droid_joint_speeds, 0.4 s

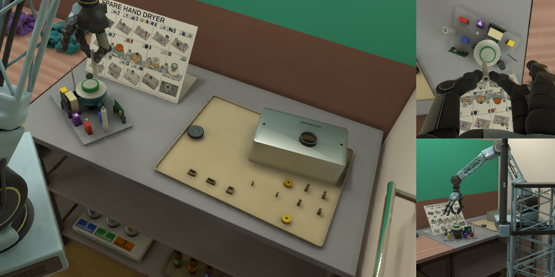R joints -28 31 36 105 -20 50 -46, 411 534 1063, -3 3 -100, -49 87 4, 10, tips 0 -18 175, 30 95 176, 0 16 177, -30 98 176. Torso joints 551. Base. Camera 196 -561 1823, 37 59 -72, 89 -44 9

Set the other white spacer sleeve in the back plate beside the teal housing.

[-0.37, 0.16, -0.02, -0.30, -0.06, 0.15, 0.28, 1.00, 0.000, 0.000, 0.000, 0.000, 0.000, 0.000, 0.000, 0.000, 0.000, 0.000, 0.000, 0.000, 0.000, 0.000, 0.000, 0.000]
